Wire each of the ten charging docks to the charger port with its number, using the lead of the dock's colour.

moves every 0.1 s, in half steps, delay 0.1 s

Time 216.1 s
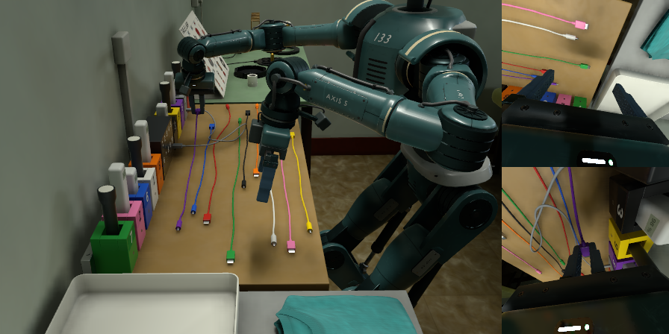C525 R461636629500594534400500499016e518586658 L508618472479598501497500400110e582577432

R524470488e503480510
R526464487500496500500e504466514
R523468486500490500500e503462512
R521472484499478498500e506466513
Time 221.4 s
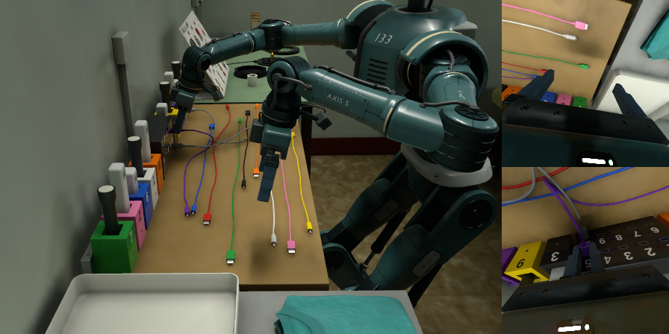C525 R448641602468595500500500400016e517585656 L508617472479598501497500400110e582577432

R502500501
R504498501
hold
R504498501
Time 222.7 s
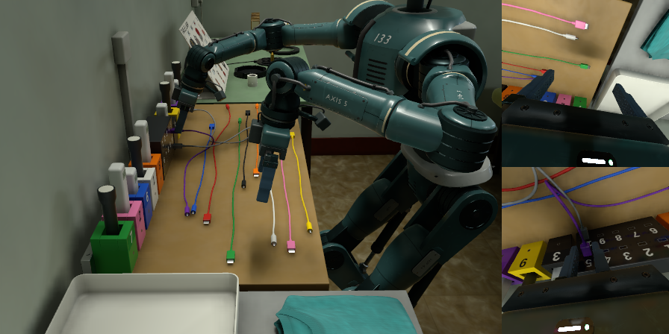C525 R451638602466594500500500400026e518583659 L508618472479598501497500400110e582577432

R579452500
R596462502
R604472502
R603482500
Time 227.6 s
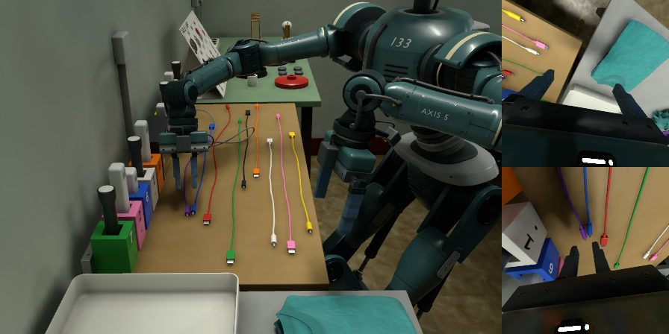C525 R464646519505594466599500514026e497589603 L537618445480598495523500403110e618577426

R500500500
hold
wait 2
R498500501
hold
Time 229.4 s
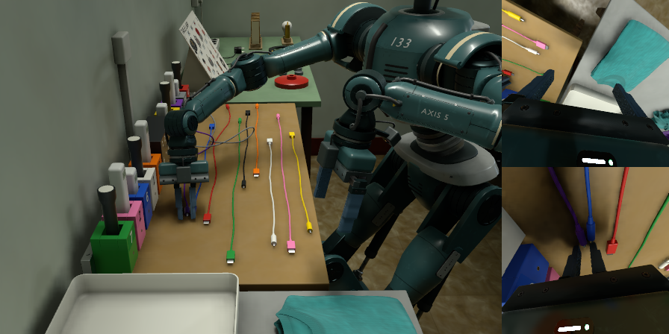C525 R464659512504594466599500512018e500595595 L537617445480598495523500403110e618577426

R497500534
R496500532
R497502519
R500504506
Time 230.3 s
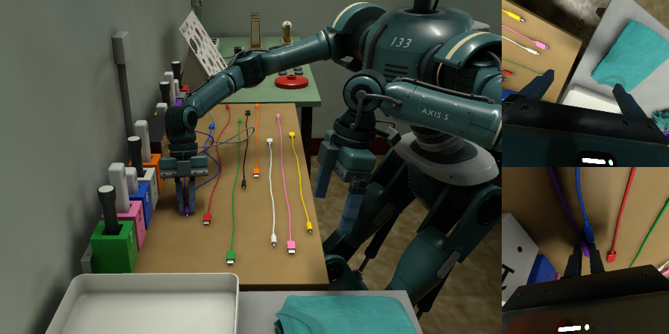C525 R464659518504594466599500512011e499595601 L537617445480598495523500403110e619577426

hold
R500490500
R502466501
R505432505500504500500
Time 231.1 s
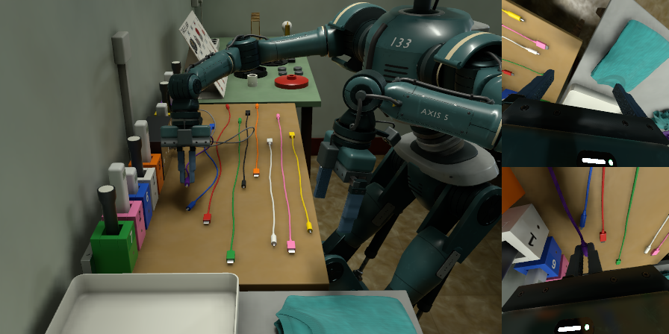C525 R466635523499594465600501499010e496583611 L537618445480598495523500403110e618577426

R517412566499532498500
R517424580499532498500
R516440593502532499500
R512456602502532499500
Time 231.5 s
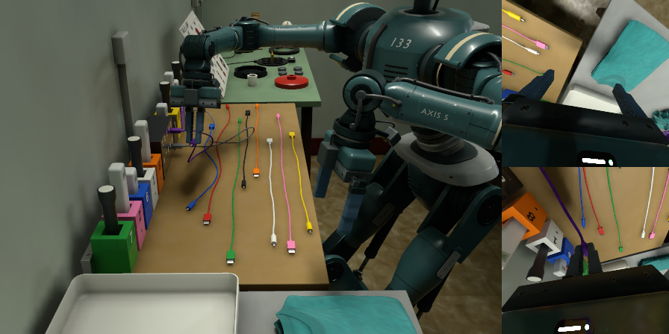C525 R470618542490594467596501473010e498576628 L537618445480598495523500403110e618577426

R508468608499532498500
R505478612499532498500e541486599
R503484615499532498500
R503488615502532499500
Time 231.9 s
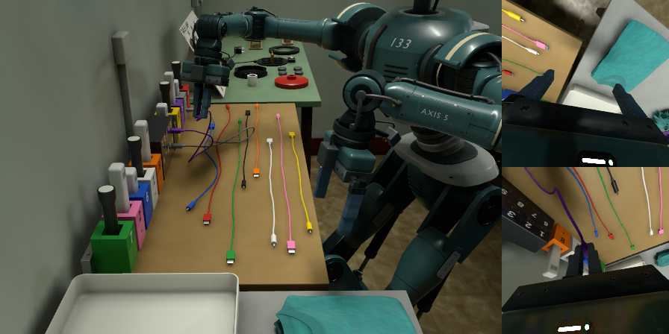C525 R471613562484594469589500454010e506573649 L537618445480598495523500403110e618577426

R502492615502532499500
R500496616500532500500
R500500616499532498500
R497502615499532498500
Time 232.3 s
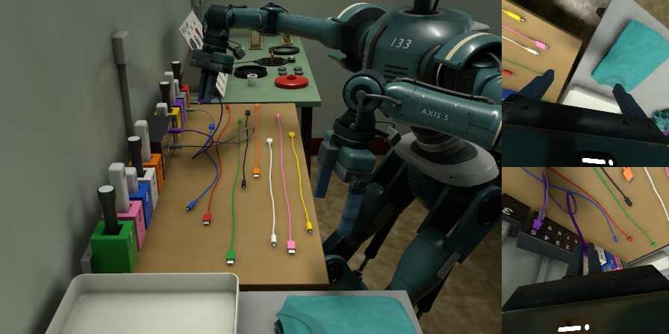C525 R471612590477594475573500432010e519574666 L537617445480598495523500403110e618577426

R495504615500532500500
R495508615502532499500
R493512616502532499500
R491518614500532500500
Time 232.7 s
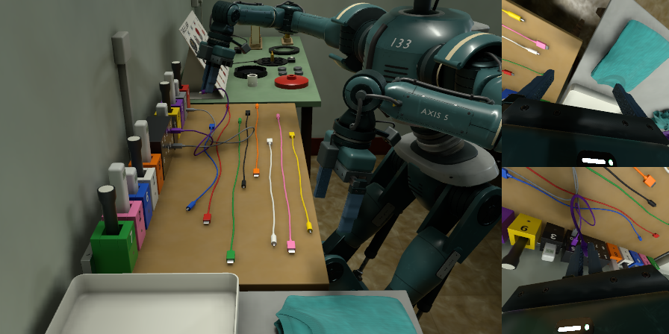C525 R470614611472594480558500419010e534575677 L537618445480598495523500403110e618577426

R488524613500532500500
R486530611500532500500
R482540606500532500500
R477552599500534500500
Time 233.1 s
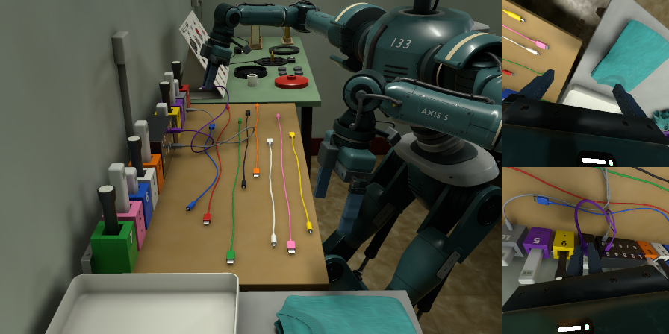C525 R466621637468594488535500406010e547575683 L537618445480598495523500403110e618577426

R472566590502534499500
R467576579502532499500
R465584569500532500500
R465586555500530500500
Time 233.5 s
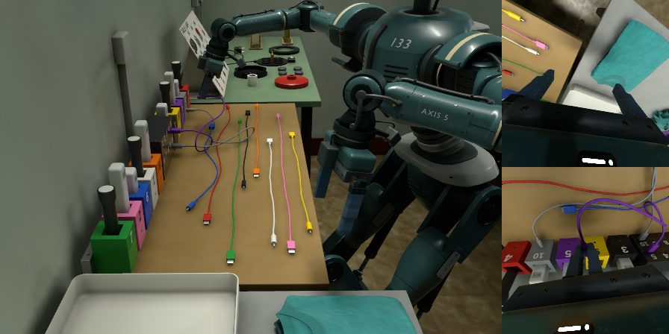C525 R460635652467594495514500401010e548575683 L537618445480598495523500403110e618577426

R467582540501526502500
R470570520501518502500
R476554511501510502500
R486534504
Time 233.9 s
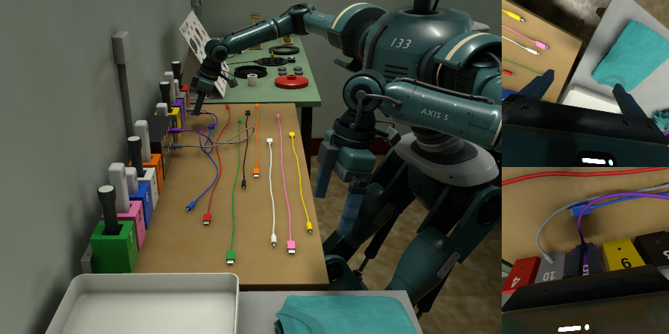C525 R454651658466594500500500400010e541578681 L537618445480598495523500403110e618577426

R494514500
hold
hold
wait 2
R498502507
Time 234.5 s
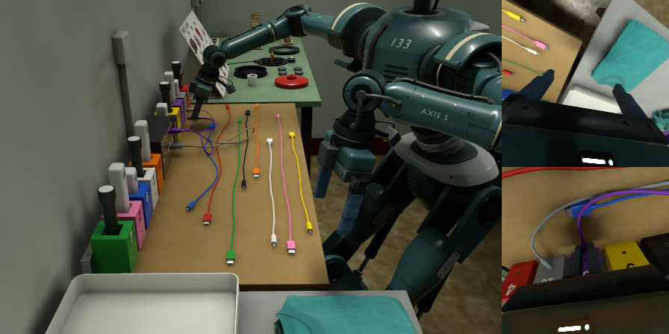C525 R453652658465594500500500400010e540578680 L537618445480598495523500403110e618577426

R493504514
R489504513
R487500506
R485500500
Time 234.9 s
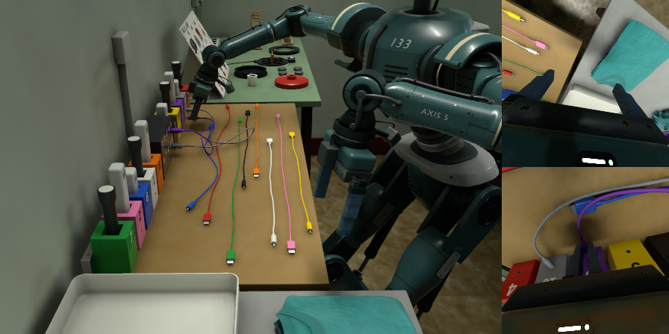C525 R452653660465594500500500400010e539578680 L537618446480598495523500403110e618577426

R485500500
R485500500
R484498500
hold
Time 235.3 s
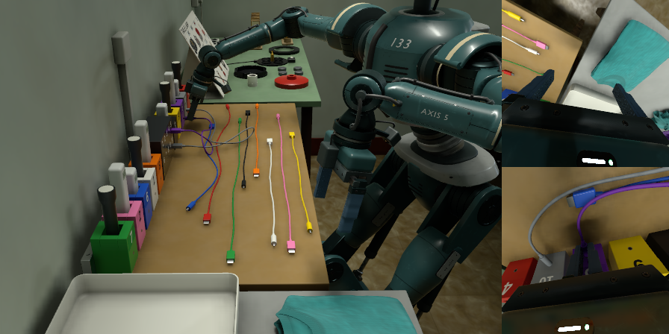C525 R450653660466594500500500400010e537579678 L537617445480598495523500403110e618577426

hold
hold
R483500498
R475500498
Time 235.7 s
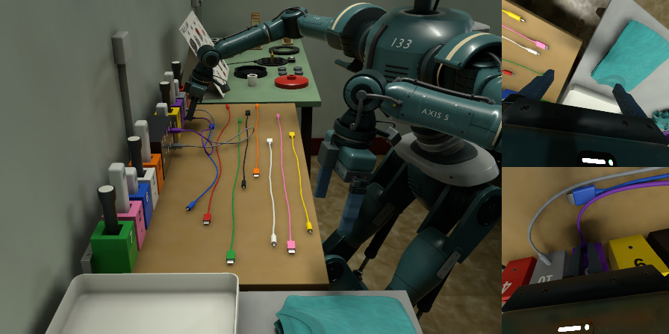C525 R449653660467594500500500400010e536579678 L537617445480598495523500403110e618577426

hold
hold
hold
R491500498
R498500499
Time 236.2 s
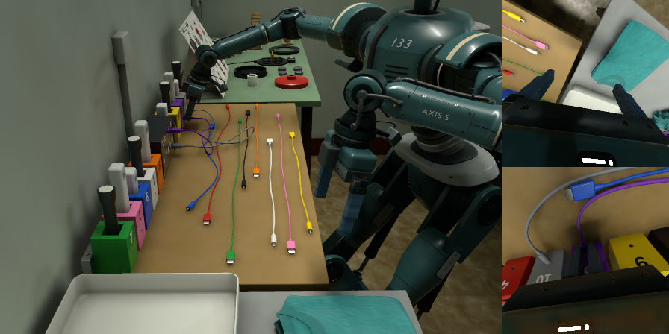C525 R448653660467594501500501400010e535580678 L537617445480598495523500403110e618577426

R501500498
R503498497
R503498497500500500500
hold
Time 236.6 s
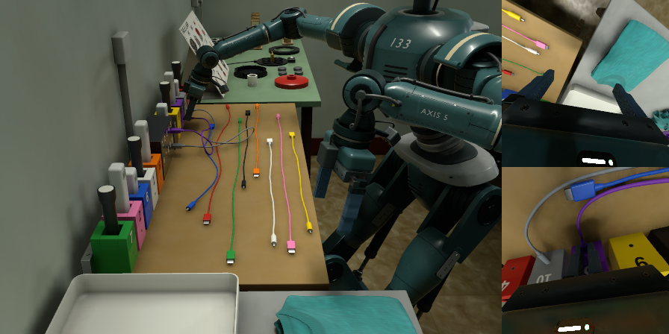C525 R448653660465594501499501400010e536579678 L537618445480598495523500403110e618577426

hold
R503498497500498500516
hold
hold
hold
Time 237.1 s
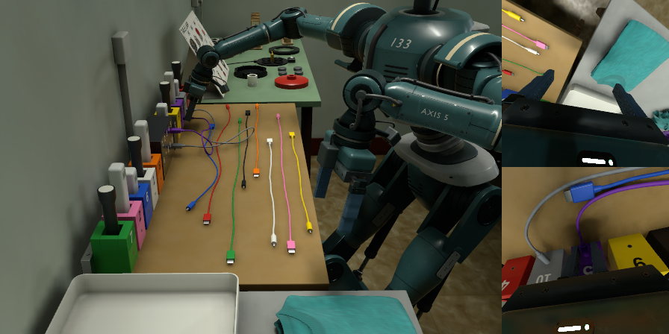C525 R448653659465594501500501400026e537579678 L537617445480598495523500403110e618577426

R502498499
R510476497
R521450492
R532434481500496500500
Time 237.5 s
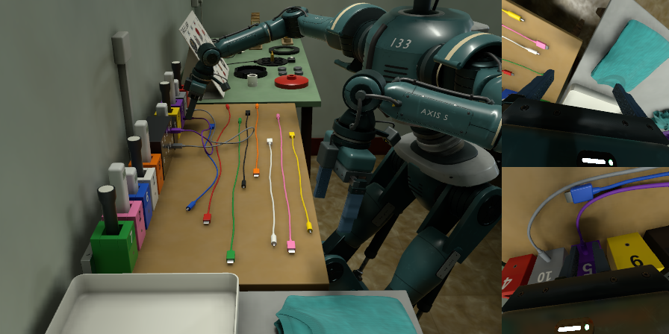C525 R450648659465594501500501400026e539578680 L537618445480598495523500403110e618577426

R539434467499490498500
R543444451499480498500
R546456440500468500500
R546472432500462500500
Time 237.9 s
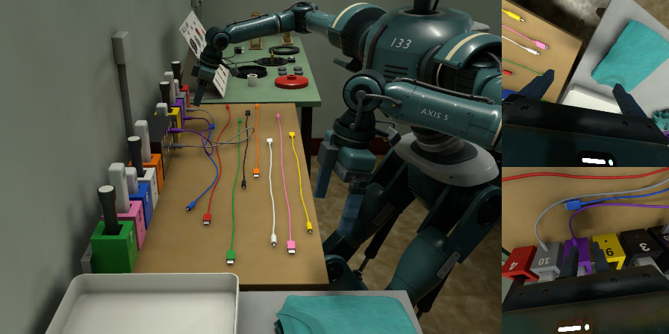C525 R461635648466594495518501402026e546575683 L537618445480598495523500403110e618577426

R547482426500460500500
R545492420499460498500
R545496420499460498500
R543500420500460500500
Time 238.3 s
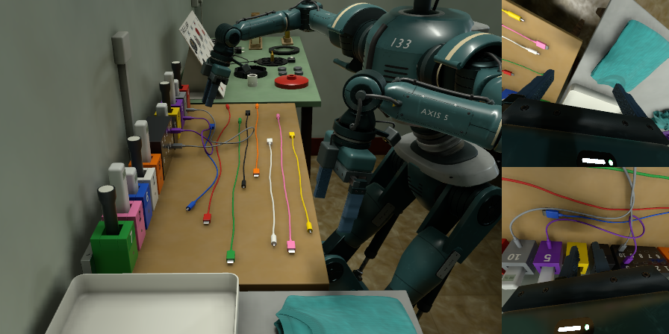C525 R470633631469594485545501411026e548575683 L537618445480598495523500403110e618577426

R545504420500460500500
R545506420500460500500
R543506420500462500500
R543508420499462498500
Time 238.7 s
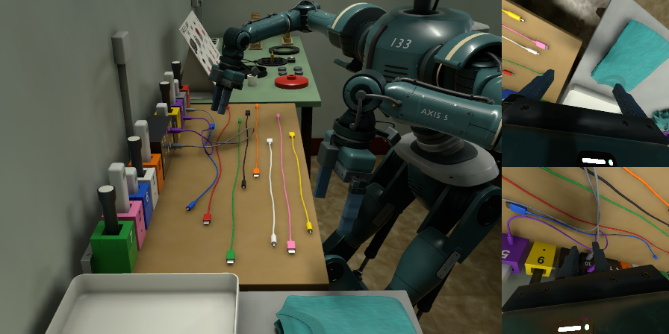C525 R478634616474594478566501425026e545575682 L537618445480598495523500403110e618577426

R543510420499460498500
R543512420498460501500
R543512420498460501500
R543512420500460500500
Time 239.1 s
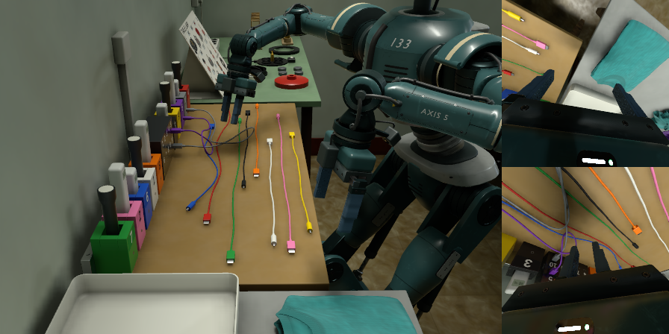C525 R488636599481594471585500447026e538578679 L537617445480598495523500403110e618577426

R542514423500460500500e449512472
R544518424500460500500e450512466
R542520425500460500500e447512462
R543524427500460500500
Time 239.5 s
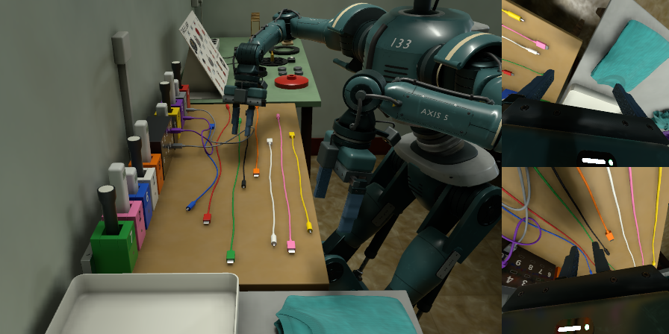C525 R497640583491594467597500475026e527581672 L537617445480598495523500403110e618577426

R539524430500462500500
R535524443500470500500
R524522458500478500500
R513512478500488500500
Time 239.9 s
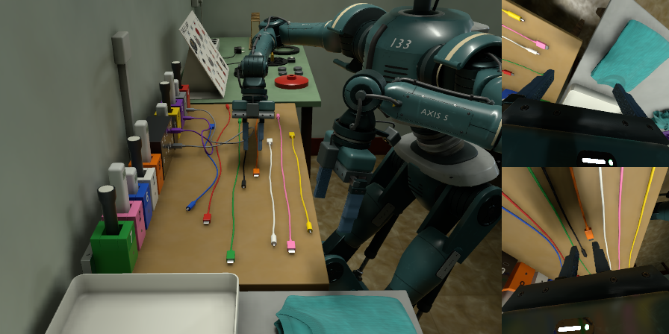C525 R504645570499594466600501498026e518585663 L537618445480598495523500403110e618577426

R504504493
hold
hold
R502520499
R501540496500498500500
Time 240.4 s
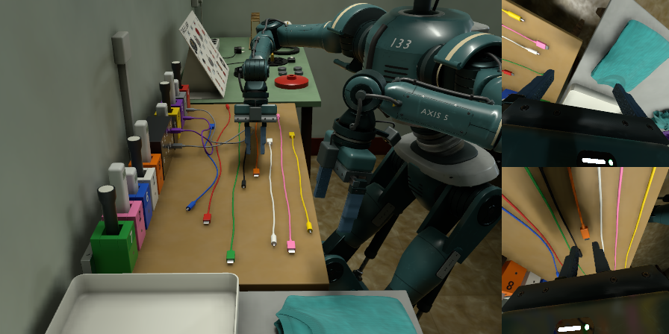C525 R504645570499594466600501499026e517586662 L537618445480598495523500403110e618577426

R501554496
R501554496
R501546498
R500532500
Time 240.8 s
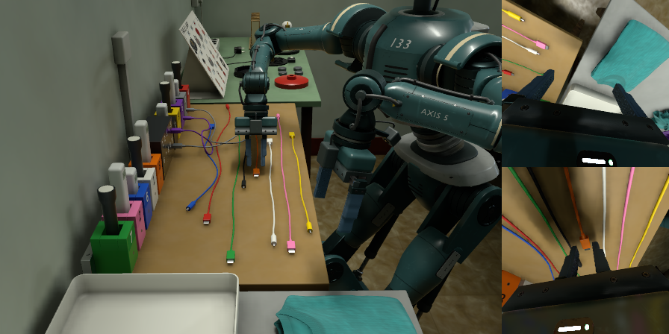C525 R505656569500594466600500500026e516590661 L537618445480598495523500403110e618577426

R500516500
hold
hold
R500506500500500500474
hold
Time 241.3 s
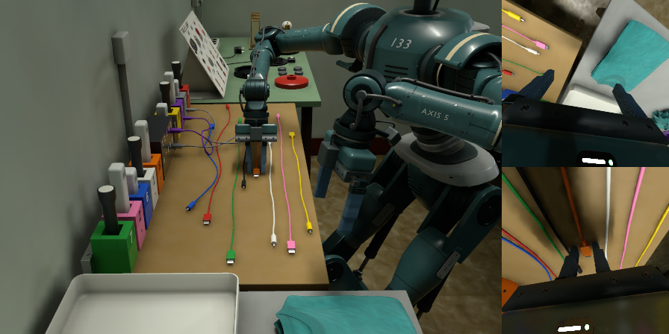C525 R505659569499594466600501500026e516590661 L537618445480598495523500403110e618577426

hold
hold
R496502499
R496482501
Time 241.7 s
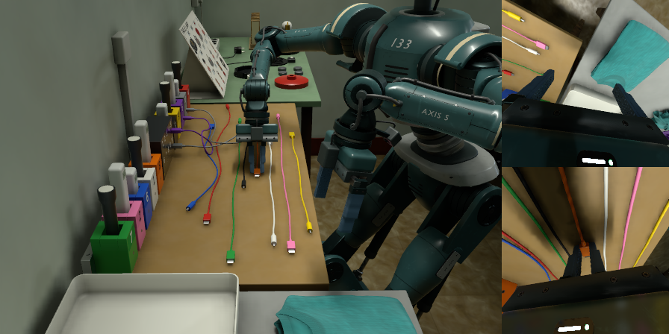C525 R505659569500594466600500500016e516590661 L537618445480598495523500403110e618577426

R496458501500502500500
R498436501500508500500
R496430501500516500500
R494428502500526500500
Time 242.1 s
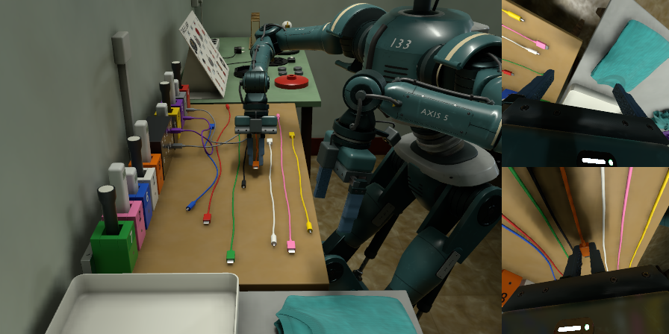C525 R505649569498594466600501496016e517587662 L537617445480598495523500403110e618577426

R492428502499534498500e499468504
R490428503500538500500e498472501
R487430506500538500500e498476501
R482434509500538500500
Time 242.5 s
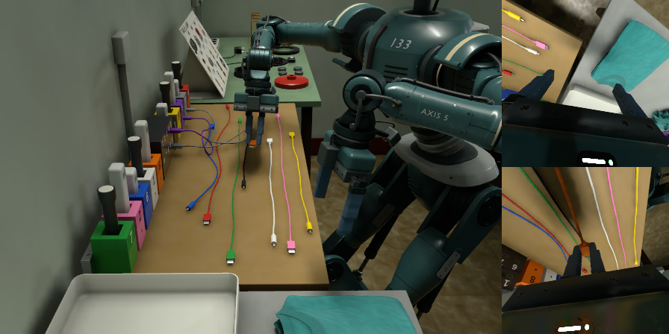C525 R502632570488594468595501468016e517581663 L537617445480598495523500403110e618577426

R472438512499538498500
R458446515500538500500
R447462520500538500500
R438480523500538500500
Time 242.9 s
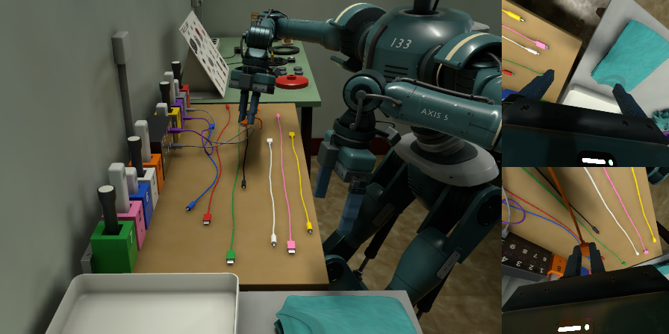C525 R494621573480594472582500443016e516578662 L537617445480598495523500403110e618577426

R430492525500538500500
R429502523500538500500
R431510522500538500500
R432518518500538500500
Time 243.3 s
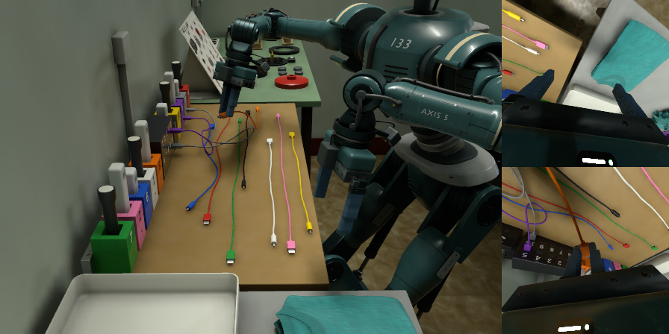C525 R480621578474594479563500423016e515578661 L537617445480598495523500403110e618577426

R434524515501538502500
R437532512501538502500
R443540511500538500500e485506481
R451550509500538500500
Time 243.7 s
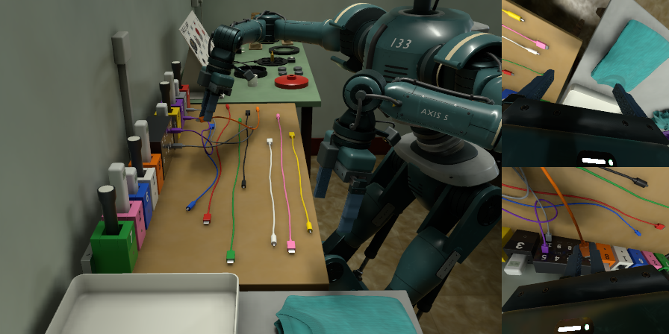C525 R466628581469594487539500408016e512580657 L537618445480598495523500403110e618577426

R456556507501538502500
R464562505498538501500
R469564502498536501500
R474564503500532500500
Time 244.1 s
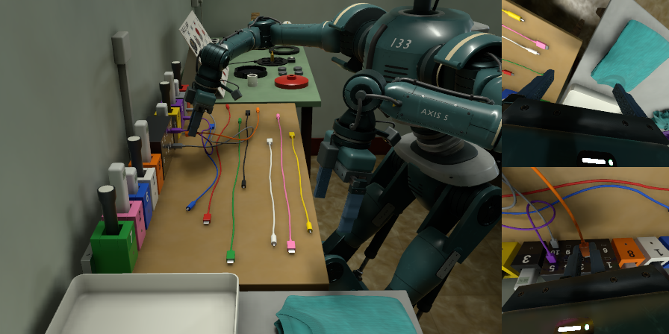C525 R458640582466594496513500401016e509584652 L537617445480598495523500403110e618577426

R476562502500526500500
R478552502500516500500
R484540500
R492522500501502502500
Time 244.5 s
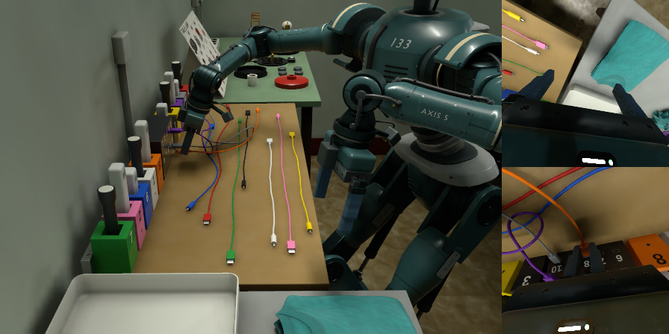C525 R454652583466594500500500400016e507589648 L537618445480598495523500403110e618577426

hold
hold
hold
R493500506
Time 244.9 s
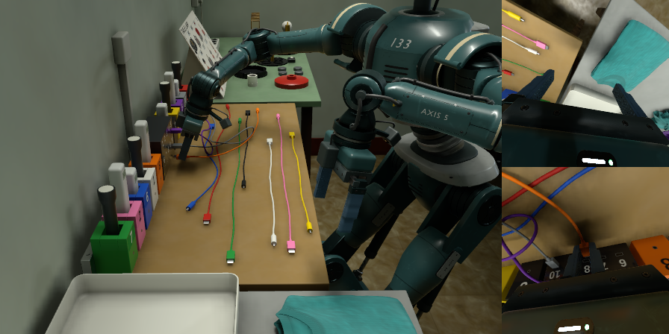C525 R453653583465594501499501400016e507589648 L537618445480598495523500403110e618577426

R490500511
R488500509
R486500504
R485500500
